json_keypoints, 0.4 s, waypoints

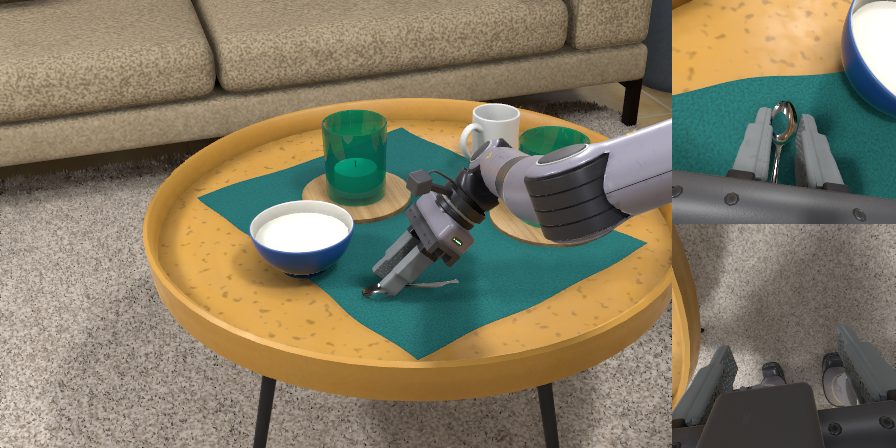R 454 7 570, 0 0 -100, 0 -100 0, 94. L 389 635 450, 5 71 -70, 100 0 6, 24. Camera -607 935 1135, 84 -19 -50, -25 -97 -4
{"right": {"points": [454.4, 6.9, 690.1, 454.4, 63.9, 570.1, 454.2, -50.1, 570.1]}, "left": {"points": [383.6, 549.5, 533.7, 411.4, 634.8, 451.0, 367.0, 634.9, 448.2]}}

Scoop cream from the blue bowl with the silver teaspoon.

{"right": {"points": [454.4, 6.8, 690.2, 454.4, 63.8, 570.2, 454.2, -50.2, 570.2]}, "left": {"points": [385.5, 503.2, 529.8, 412.6, 588.7, 447.1, 368.2, 588.4, 444.2]}}
